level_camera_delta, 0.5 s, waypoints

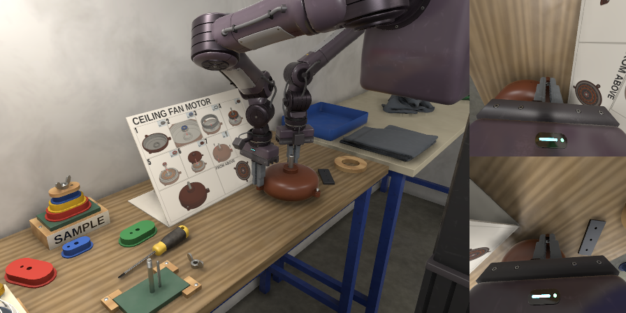R 190 526 1134, -1 100 0, 98 1 19, 7. L 72 526 1002, 0 100 0, -67 0 75, 7. Base. Camera 577, 0 41 91, 100 -1 0

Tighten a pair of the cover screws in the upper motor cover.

R505500499500597500510 L498500505500597501510 B500500500
